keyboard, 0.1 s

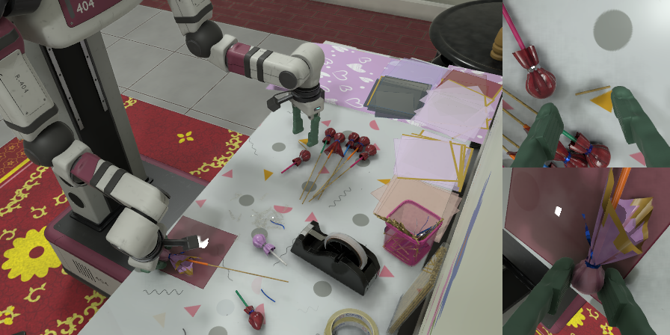R -244 788 578, -2 89 45, -27 43 -86, 24. L 82 769 915, -1 100 0, -52 0 85, 46. Camera 813, -5 69 72, 100 7 0

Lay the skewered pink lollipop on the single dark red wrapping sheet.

R> z13
